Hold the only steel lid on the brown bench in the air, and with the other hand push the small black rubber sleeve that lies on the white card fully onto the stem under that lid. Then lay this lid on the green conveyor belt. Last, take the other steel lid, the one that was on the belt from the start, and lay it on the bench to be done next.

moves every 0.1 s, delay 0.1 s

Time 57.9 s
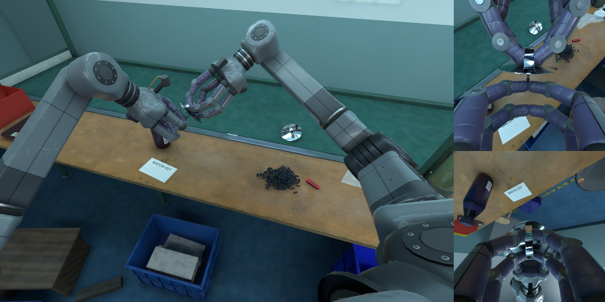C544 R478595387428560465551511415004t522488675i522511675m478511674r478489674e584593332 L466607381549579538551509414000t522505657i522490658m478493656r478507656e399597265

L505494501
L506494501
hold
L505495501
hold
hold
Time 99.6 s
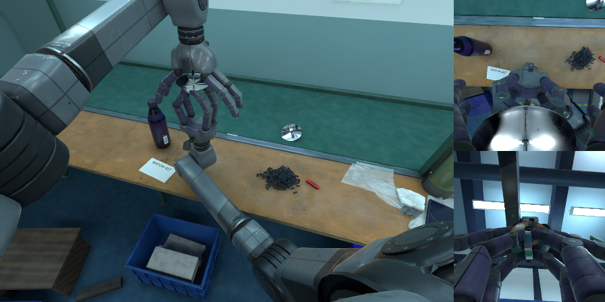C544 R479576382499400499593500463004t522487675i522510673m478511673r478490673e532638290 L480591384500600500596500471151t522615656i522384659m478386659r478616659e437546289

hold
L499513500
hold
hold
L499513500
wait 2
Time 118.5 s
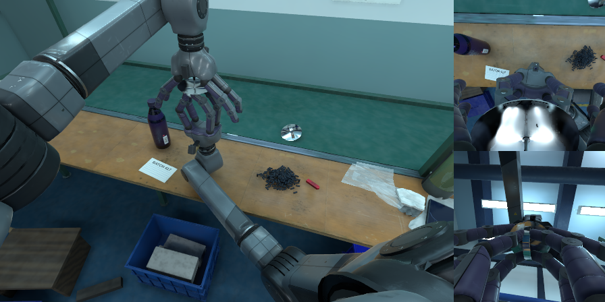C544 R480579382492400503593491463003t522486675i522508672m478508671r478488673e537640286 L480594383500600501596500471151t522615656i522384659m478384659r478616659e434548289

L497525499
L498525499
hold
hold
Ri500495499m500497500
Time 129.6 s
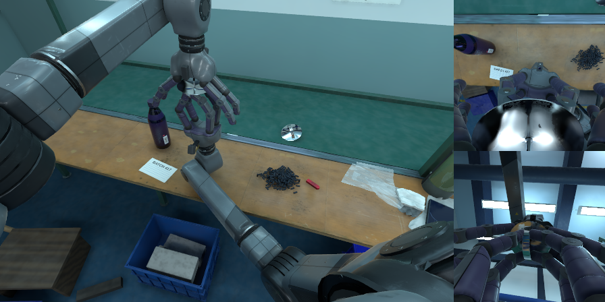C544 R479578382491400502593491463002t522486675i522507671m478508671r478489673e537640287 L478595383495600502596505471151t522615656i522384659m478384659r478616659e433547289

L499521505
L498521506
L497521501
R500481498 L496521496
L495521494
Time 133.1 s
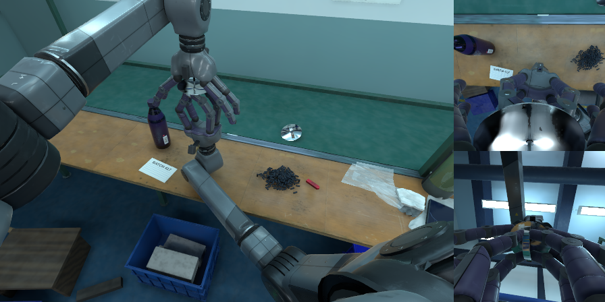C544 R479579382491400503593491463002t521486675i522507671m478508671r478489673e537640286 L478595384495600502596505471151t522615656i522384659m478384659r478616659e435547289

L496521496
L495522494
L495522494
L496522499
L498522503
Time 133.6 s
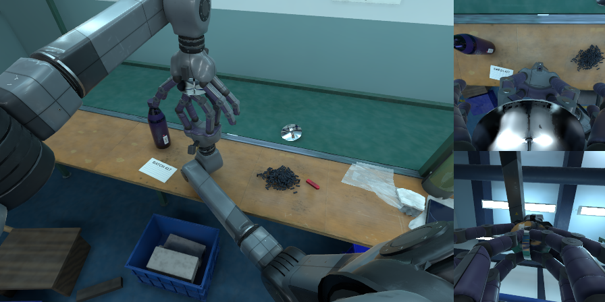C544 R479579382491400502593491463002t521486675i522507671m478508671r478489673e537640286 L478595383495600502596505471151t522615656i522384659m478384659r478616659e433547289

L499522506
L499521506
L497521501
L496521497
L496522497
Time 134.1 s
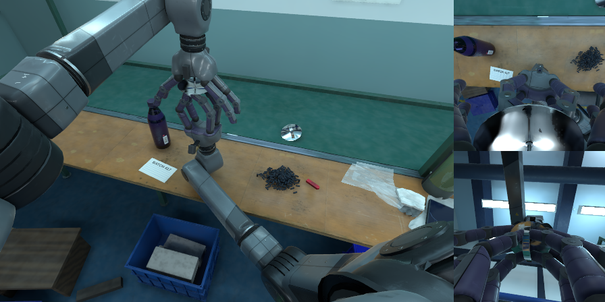C544 R480579382491400503593491463002t521486675i522507671m478508671r478489673e537640286 L478595384495600502596505471151t522615656i522384659m478384659r478616659e435547289

L497522498
hold
hold
hold
L496521500499507501500
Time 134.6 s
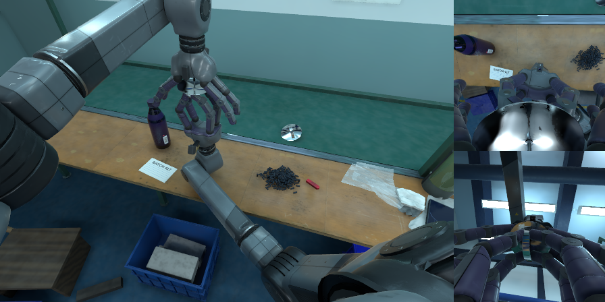C544 R479579382491400503593491463002t521486675i522507671m478508671r478489673e537640286 L478595383495600502596505471151t522615656i522384659m478384659r478616659e434547289

L497521500499515501500
L498522500499518501500
L497522500499518500500
L497522500499518500500
L497522500499516501500
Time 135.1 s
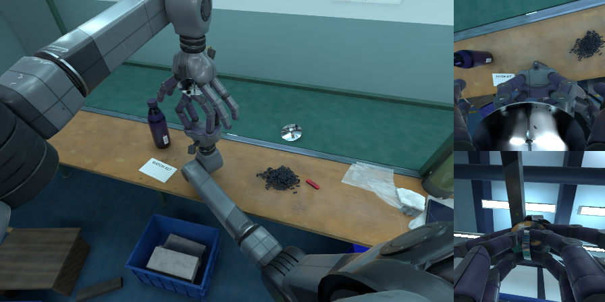C544 R479579382491400503593491463002t521486675i522507671m478508671r478489673e537640286 L478595384495600502585505448151t522615656i522384659m478384659r478616659e434547289

L497522500499503501500e497514500
L497521500500489500500
L497521500500482499500
L496521500500481499500
L497522500500481500500
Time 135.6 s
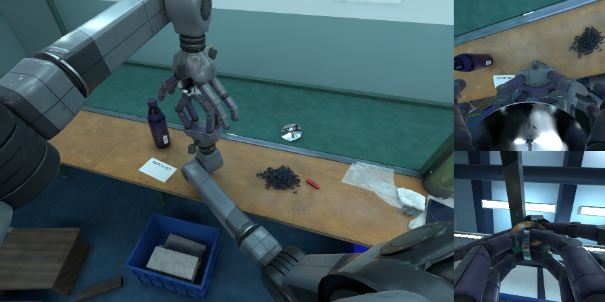C544 R479578382491400503593491463002t521486675i522507671m478508671r478489673e537640286 L478595384495600502586505450151t522615656i522384659m478384659r478616659e434547289

L497522500501482500500
L497522500501482500500
L496522500500481500500
L496522500500481499500
L497522500500482499500
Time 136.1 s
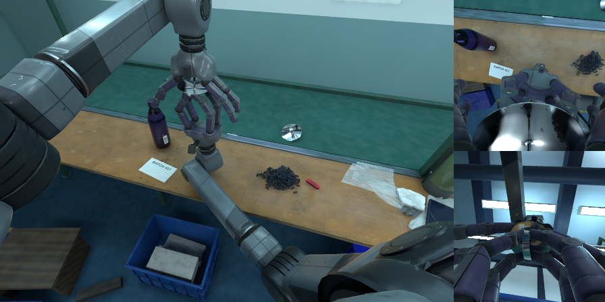C544 R480578382491400503593491463002t521486675i522507671m478508671r478489673e537640286 L478595384495600502598505483151t522615656i522384659m478384659r478616659e434547289

L497522500500482500500
L497521500500484500500
L497521500500497500500
L497522500499511501500
L497522500499517501500
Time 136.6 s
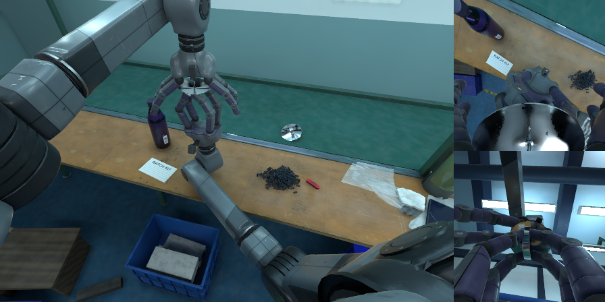C544 R479578382491400503593491463002t521486675i522507671m478508671r478489673e537640286 L478595384496600502600504505151t522615656i522384659m478384659r478616659e434547289

L497522500499518501500
L497522499498518501500
L497522499498517501500
L497522500499510500500
hold
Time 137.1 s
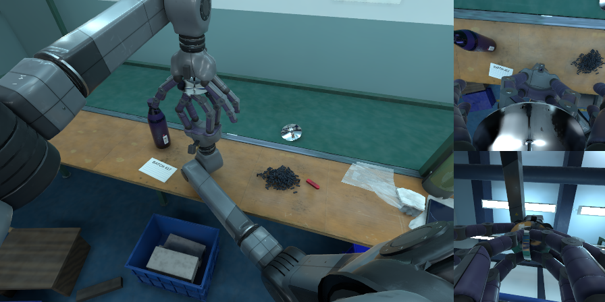C544 R479578382491400503593491463002t521486675i522507671m478508671r478489673e537640286 L478595384495600502596505473151t522615656i522384659m478384659r478616659e434547289

hold
L497522500503500499500
L497521500506501499500
L496522500501500500500
L497522499495499501500
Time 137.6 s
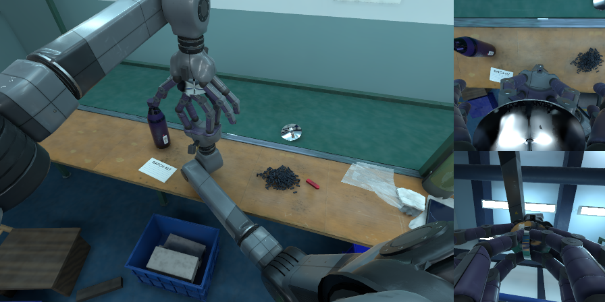C544 R479578382491400502593491463002t521486675i522507671m478508671r478489673e537640286 L478595384496600507596506471151t522615656i522384659m478384659r478616659e430548288

L498523500492499502500
L498522501492500503500
L497522501498500501500
L496521500505500499500
L495521499507500498500
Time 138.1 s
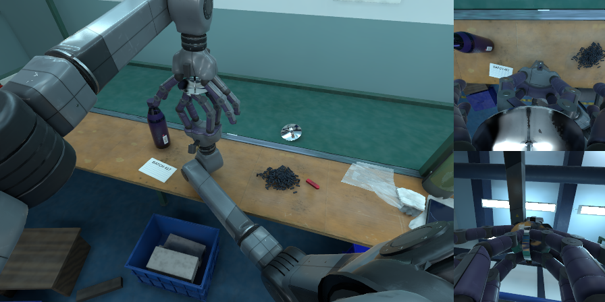C544 R479579382492400503593491463002t521485675i522507671m478508670r478488672e537640286 L478595384494600500596505471151t522615656i522384659m478384659r478616659e434547289

L496521500506500498500
L498522500500500500500
L498523500494499501500
L498523500492499502500
L496522500493500502500
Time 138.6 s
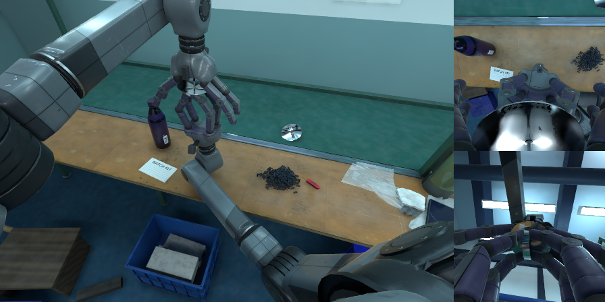C544 R479578382491400503593491463002t521486675i522507671m478508670r478489673e537640286 L478595384495600501596505472151t522615656i522384659m478384659r478616659e436547289

L496521500499500501500
L497521500504500499500
L496521500506500498500
L496522500506500498500
L497522500501500500500
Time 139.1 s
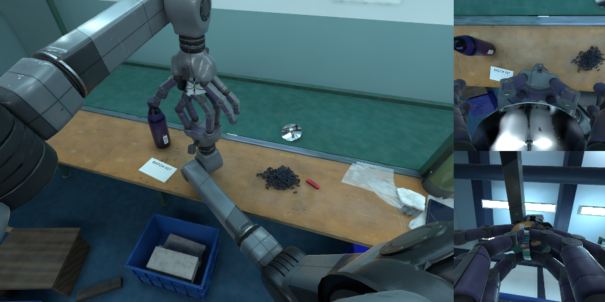C544 R479578382491400503593491463002t521485675i522507671m478508670r478488673e537640286 L478595384495600504596506471151t522615656i522384659m478384659r478616659e432547289

L497523499494499501500
L498523500492499502500
L497522500493500502500
L496521500498500501500
L496521500503500499500
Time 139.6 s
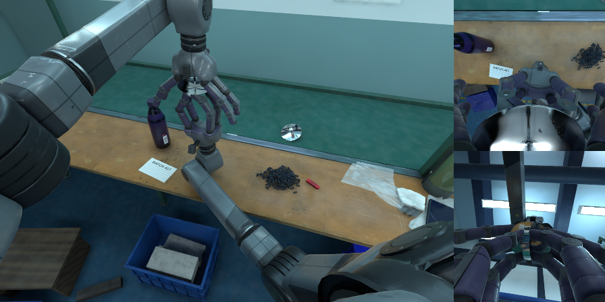C544 R479579382491400503593491463002t521485675i522507671m478508670r478488672e537640286 L478595383494600498596505471151t522615656i522384659m478384659r478616659e437546289

L496522499503500499500
hold
L498522500
hold
hold
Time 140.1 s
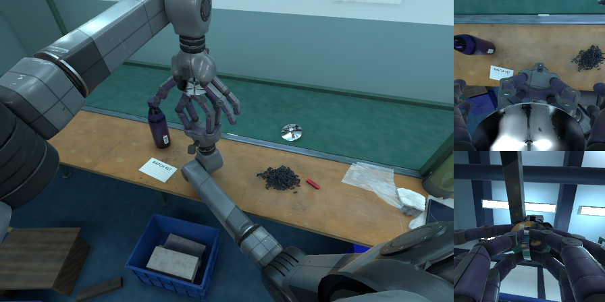C544 R479578382491400503593491463002t521485675i522507671m478508670r478488673e537640286 L478595384495600502596506471151t522615656i522384659m478384659r478616659e434547289

hold
L497518500
L497514500
L498509500
L497506500
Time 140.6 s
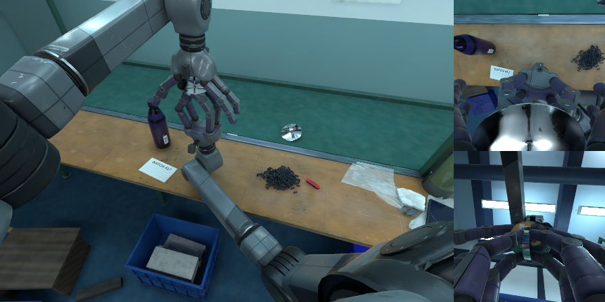C544 R479578382491400502593491463002t521485675i522507671m478508671r478489673e537640286 L478594384495600502596506471151t522615656i522384659m478384659r478616659e434546289

L497503500
L498501500
L499501500
L499502500
L499503500
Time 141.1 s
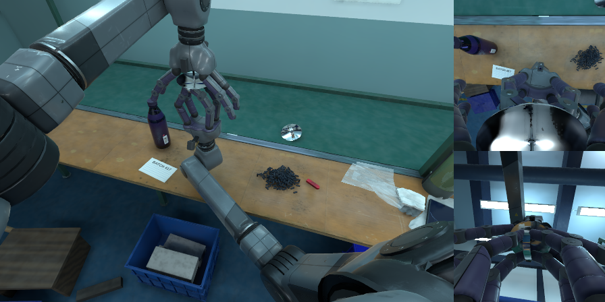C544 R480574382492400501593492463002t521486675i522507672m478508671r478489673e537640287 L478590384494600502596506471151t522615656i522384659m478384659r478616659e435544289

hold
L499505500
hold
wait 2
L499500500
L500496500
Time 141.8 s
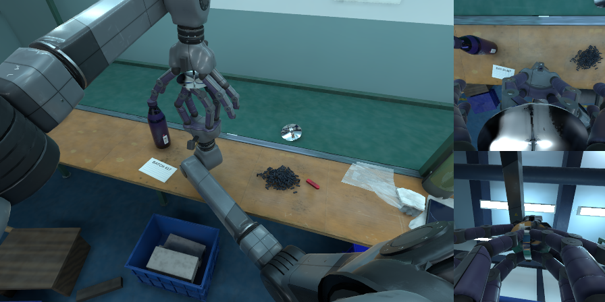C544 R480574382492400502593492463002t521486675i522507672m478508672r478489674e537640287 L478590384494600502596506471151t522615656i522384659m478384659r478616659e436544289

L501494499
L501494498
L502496498
L502499499
L501504499
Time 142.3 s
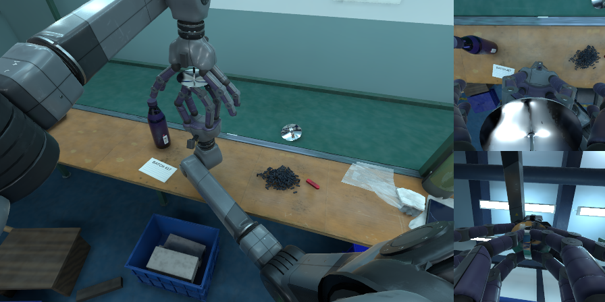C544 R480573382492400501593492463003t521486676i522508673m478509672r478489674e537640287 L478588383495600501596506471151t522615656i522384659m478384659r478616659e436543289

L500507499
L500506500
L500505500
hold
hold
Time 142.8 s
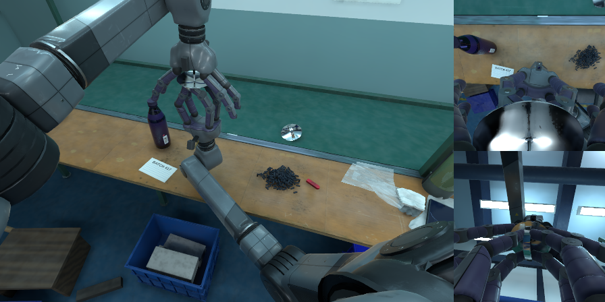C544 R480574382492400502593492463003t521486676i522508672m478509672r478489674e537640287 L478590383495600501596505471151t522615656i522384659m478384659r478616659e435544289

hold
R500500500
hold
hold
hold
R500499500m500495499r500509496
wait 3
R500499499
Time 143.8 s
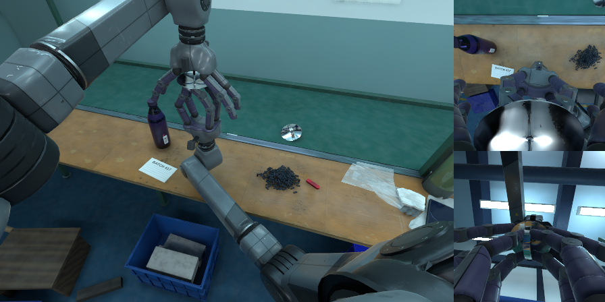C544 R480575382492400502593492463003t521486676i522508672m478509672r478489674e537640287 L478590383495600501596505471151t522615656i522384659m478384659r478616659e435544289

R500498499t500504498i500497499m500497499r500505498
R500496499t500499500i500499500m500499500r500501500
R499496500500500501500t500498500i500502500m500502500r500499500
R499497500501500502500t500498500i500504501m500503501r500497500
R499498500501500503500t500497500i500505501m500505501r500497500
R499500500502500504500t500493500i500512503m500512503r500491501
R498500500502500505500t501493500i500518504m500518504r500488501
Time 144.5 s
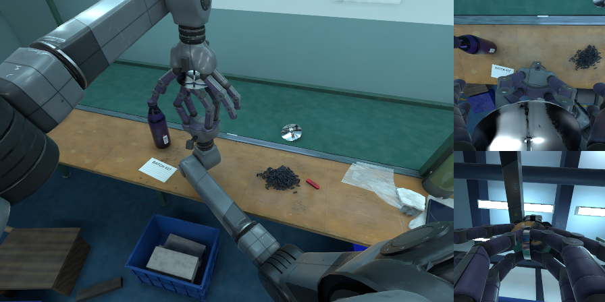C544 R479574382495400501593495463007t521482676i522508672m478509671r478485675e535639288 L478590383495600501596506471151t522615656i522384659m478384659r478616659e435544289

R498500500502500505500i500519504m500521505r500491501
R498500500502500505500i500517503m500518504r500493501
R499499500502500504500t500499500i500512502m500512502r500495501
R499500500501500503500m500507501
R499500500501500502500i500501500m500500501
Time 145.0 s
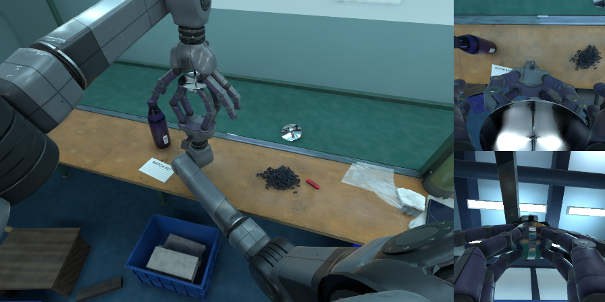C544 R479575382504400497593505463038t522475676i522533676m478534677r478474676e529637291 L478590383495600501596505471151t522615656i522384659m478384659r478616659e435544289

R499500501501500502500i500495500m500495499r500500501
R500499500m500493499r500501500
Ri500494500m500492499
Rt500502500i500496499m500496499r500504499
Rt500506499i500492498m500493498r500509498
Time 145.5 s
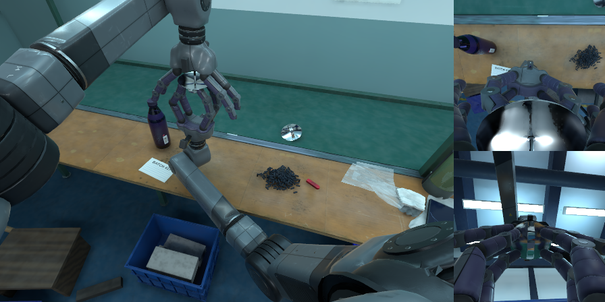C544 R479575382507400496593508463035t522475676i522529676m478529676r478473676e528636292 L478590383495600501596505471151t522615656i522384659m478384659r478616659e435545289

Rt500499500i500497500m500498500r500501500
Rr500498501
Rr500495502
Rt500499500
Ri500501500m500501500r500496501
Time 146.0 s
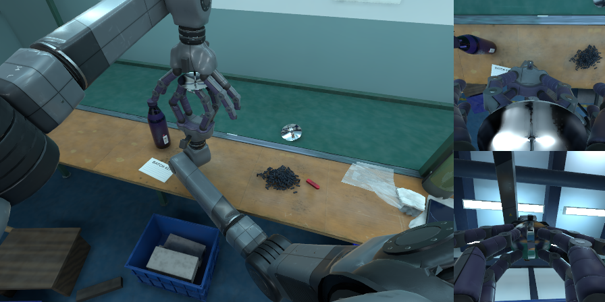C544 R479575382507400496593508463031t522474676i522524676m478525676r478476676e528636292 L478590383495600501596505471151t522615656i522384659m478384659r478616659e435545289

Ri500502500
L500501500
L500503500
Rr500499500 L500506500
L499509500
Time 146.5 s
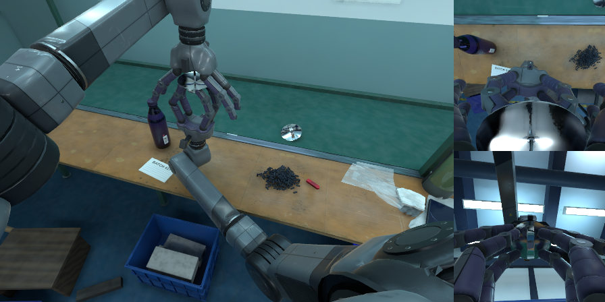C544 R479575382507400496593508463032t522474676i522525676m478526676r478473676e528636292 L478591383495600501596505471151t522615656i522384659m478384659r478616659e435545289

L499511500
Ri500501501 L499514500
Rm500500501 L499517500
Rr500500501 L498519500
L498520500
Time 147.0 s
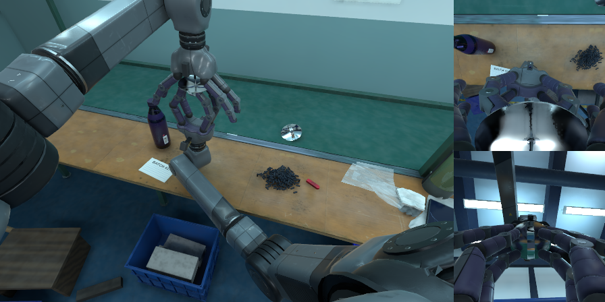C544 R479578382507400497593507463032t522474676i522525675m478526675r478473675e528636292 L478593383495600502596505471151t522615656i522384659m478384659r478616659e434546289

Ri500502502 L498521500
L498521500
Rt500500501r500501501
hold
L497519500
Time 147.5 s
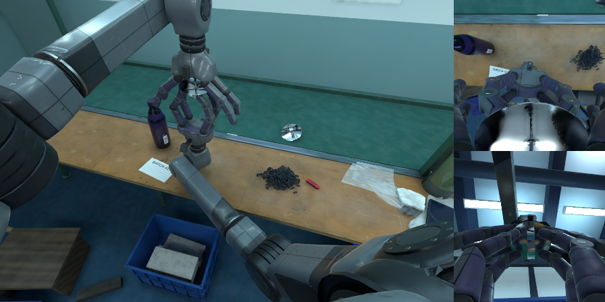C544 R479579382507400497593507463032t522475676i522526675m478526675r478473675e528636292 L479595383495600502596505471151t522615656i522384659m478384659r478616659e434547289

hold
Rr500501502
Rm500499502
L497520500
Ri500501503 L497522500
